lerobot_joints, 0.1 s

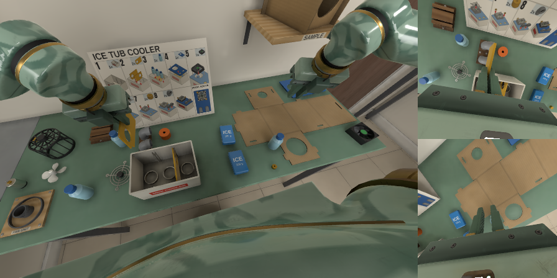R joints 121 85 -105 133 -135 105 38, 410 -380 215, 31 -12 -94, -39 -92 -1, 15. L joints 104 42 -89 124 -134 106 47, 453 144 207, 28 -2 -96, -3 -100 2, 3. Torso joints 297. Base. Camera 148 -19 517, 50 -15 -85, -28 -96 0
{"right_j1.pos": 120.9, "right_j2.pos": 84.6, "right_j3.pos": -105.3, "right_j4.pos": 132.6, "right_j5.pos": -134.8, "right_j6.pos": 104.7, "right_j7.pos": 38.0, "right_grip.pos": 14, "left_j1.pos": 104.0, "left_j2.pos": 42.2, "left_j3.pos": -89.5, "left_j4.pos": 123.9, "left_j5.pos": -134.1, "left_j6.pos": 106.0, "left_j7.pos": 46.7, "left_grip.pos": 3, "t1.pos": 297.2, "forward.pos": 0.0, "left.pos": 0.0, "turn_left.pos": 0.0}

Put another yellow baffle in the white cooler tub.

{"right_j1.pos": 121.0, "right_j2.pos": 84.8, "right_j3.pos": -105.2, "right_j4.pos": 132.8, "right_j5.pos": -134.9, "right_j6.pos": 104.8, "right_j7.pos": 37.9, "right_grip.pos": 14, "left_j1.pos": 104.0, "left_j2.pos": 42.2, "left_j3.pos": -89.4, "left_j4.pos": 124.0, "left_j5.pos": -134.1, "left_j6.pos": 106.1, "left_j7.pos": 46.8, "left_grip.pos": 0, "t1.pos": 297.2, "forward.pos": -1.6, "left.pos": -0.3, "turn_left.pos": 0.0}
